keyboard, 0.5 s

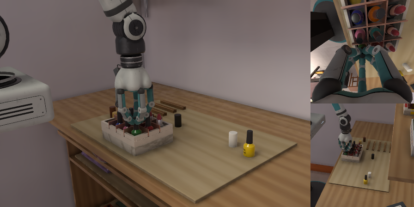R -71 303 836, 0 100 0, 92 0 -40, 11, tips 0 -13 145, 13 -5 146, 8 11 145, -8 11 145, -12 -4 146. Base. Camera 1270, -1 30 95, 100 5 0

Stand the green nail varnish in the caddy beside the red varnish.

> f2 z7 thumb 0 -10 3 index 14 -4 5 middle 8 9 4 ring -7 11 5 little -14 -4 5
